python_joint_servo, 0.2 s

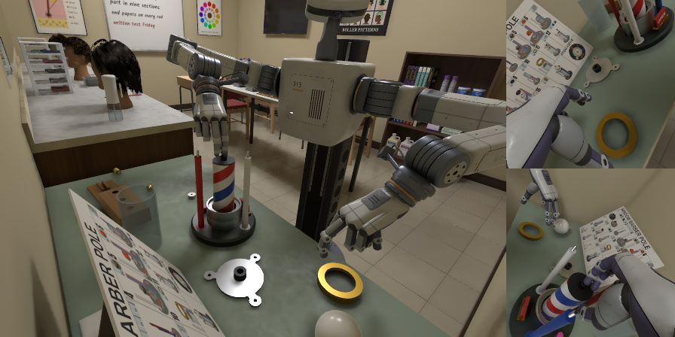R joints 111 40 -104 111 90 -39 23, 519 -15 224, 6 15 -99, 58 80 16, 29, tips 15 25 124, 23 69 124, 6 69 125, -9 40 66, -21 39 59. L joints 95 83 -102 112 97 -48 -14, 488 341 108, 0 0 -100, -76 64 0, 96, tips 15 12 123, 24 -105 125, 6 -106 125, -10 -41 66, -22 -39 60. Torso joints 575. Base. Camera 932 446 470, -69 -58 -44, -66 75 5
right.servo_j([1.930, 0.690, -1.816, 1.940, 1.578, -0.684, 0.394])
right.gripper.move(0.029)
right.move_thumb(0.015, 0.025, 0.124)
right.move_index(0.023, 0.069, 0.124)
right.move_middle(0.006, 0.069, 0.125)
right.move_ring(-0.009, 0.040, 0.066)
right.move_little(-0.021, 0.039, 0.059)
left.servo_j([1.663, 1.442, -1.777, 1.958, 1.690, -0.830, -0.250])
left.gripper.move(0.096)
left.move_thumb(0.015, 0.012, 0.123)
left.move_index(0.024, -0.105, 0.125)
left.move_middle(0.006, -0.106, 0.125)
left.move_ring(-0.010, -0.041, 0.066)
left.move_little(-0.022, -0.039, 0.060)
torso.move(0.575)
base.move(0.000, 0.000, 0.000)

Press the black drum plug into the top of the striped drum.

right.servo_j([1.916, 0.677, -1.832, 1.931, 1.577, -0.695, 0.387])
right.gripper.move(0.028)
right.move_thumb(0.015, 0.024, 0.124)
right.move_index(0.023, 0.067, 0.126)
right.move_ring(-0.010, 0.040, 0.066)
left.servo_j([1.664, 1.435, -1.776, 1.950, 1.694, -0.833, -0.251])
left.move_thumb(0.015, 0.012, 0.124)
left.move_index(0.024, -0.105, 0.124)
left.move_little(-0.021, -0.039, 0.060)
torso.move(0.574)
